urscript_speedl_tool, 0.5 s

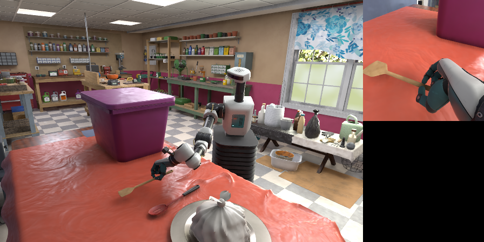R -131 603 998, -39 86 -31, -62 0 78, 2, tips 19 33 107, 19 54 109, 6 45 62, -10 44 56, -22 42 51. Camera 661, 0 28 96, 100 -1 0

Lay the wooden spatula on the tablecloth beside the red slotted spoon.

speedl(in_tool([-0.008, -0.011, -0.030, 0.00, 0.00, 0.00]), a=5)
rq_move(255)
set_thumb([0.000, 0.000, 0.000])
set_index([0.000, 0.000, 0.000])
set_middle([0.000, 0.000, 0.000])
set_ring([0.000, 0.000, 0.000])
set_little([0.000, 0.000, 0.000])
